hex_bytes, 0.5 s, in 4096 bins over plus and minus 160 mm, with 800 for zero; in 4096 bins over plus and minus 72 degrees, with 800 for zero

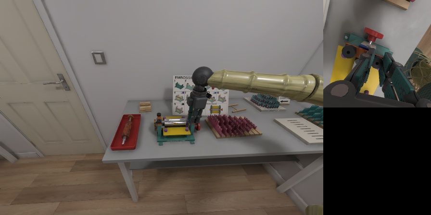R 177 378 462, 0 100 0, 15 0 -99, 20. Base. Camera 511, 0 55 83, 100 0 0

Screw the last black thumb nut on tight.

800802804800801732B28800800800
